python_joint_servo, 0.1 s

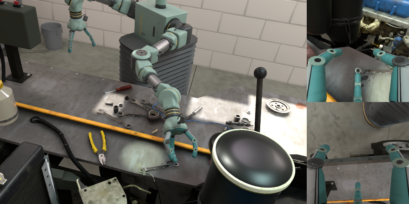R joints 113 25 -97 90 -107 114 117, 507 -107 121, 0 0 -100, 0 100 0, 142, tips 0 -82 147, 71 41 147, -71 41 147. L joints 86 8 94 73 117 38 -103, 569 746 35, 41 76 -51, 85 -12 51, 85, tips 0 50 146, 44 -26 147, -44 -25 147. Torso joints 178. Camera 1146 1161 796, -56 -57 -60, -75 65 9
right.servo_j([1.969, 0.439, -1.685, 1.575, -1.872, 1.993, 2.041])
right.gripper.move(0.142)
right.move_thumb(0.000, -0.082, 0.147)
right.move_index(0.071, 0.041, 0.147)
right.move_middle(-0.071, 0.041, 0.147)
left.servo_j([1.505, 0.140, 1.632, 1.281, 2.043, 0.662, -1.806])
left.gripper.move(0.085)
left.move_thumb(0.000, 0.050, 0.146)
left.move_index(0.044, -0.026, 0.147)
left.move_middle(-0.044, -0.025, 0.147)
torso.move(0.178)

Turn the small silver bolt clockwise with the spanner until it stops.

right.servo_j([1.969, 0.435, -1.686, 1.570, -1.872, 1.994, 2.039])
left.servo_j([1.443, 0.151, 1.599, 1.254, 2.164, 0.612, -1.815])
left.gripper.move(0.083)
left.move_index(0.043, -0.025, 0.147)
left.move_middle(-0.040, -0.025, 0.147)
